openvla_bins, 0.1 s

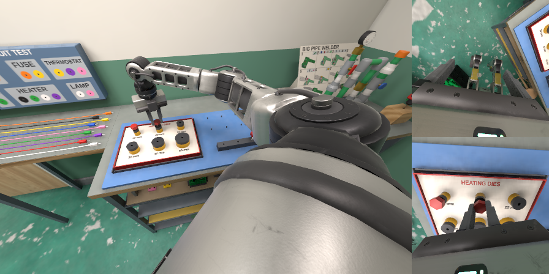R -208 -67 580, 0 70 72, 88 -34 33, 24. L -338 109 115, 0 70 72, 60 -58 56, 110. Base. Head -53 46. Camera 1215, 0 -70 -72

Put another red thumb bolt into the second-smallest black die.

128 129 129 128 128 128 2 128 128 128 128 128 128 255 128 128 128 128 128
